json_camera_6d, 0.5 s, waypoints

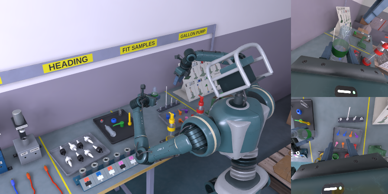R 202 -96 1643, -26 69 67, 68 -37 64, 40. L 60 -5 1632, 53 -21 82, 84 28 -46, 42. Base. Camera 1052, 0 -86 -51
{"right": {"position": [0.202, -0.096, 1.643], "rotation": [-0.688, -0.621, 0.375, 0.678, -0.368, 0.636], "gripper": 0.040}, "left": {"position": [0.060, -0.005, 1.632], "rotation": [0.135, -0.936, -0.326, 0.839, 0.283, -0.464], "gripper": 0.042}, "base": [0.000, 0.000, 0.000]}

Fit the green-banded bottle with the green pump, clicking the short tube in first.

{"right": {"position": [0.202, -0.096, 1.643], "rotation": [-0.688, -0.621, 0.375, 0.678, -0.368, 0.636], "gripper": 0.040}, "left": {"position": [0.060, -0.006, 1.631], "rotation": [0.135, -0.935, -0.327, 0.839, 0.284, -0.464], "gripper": 0.033}, "base": [-0.010, -0.028, -0.027]}
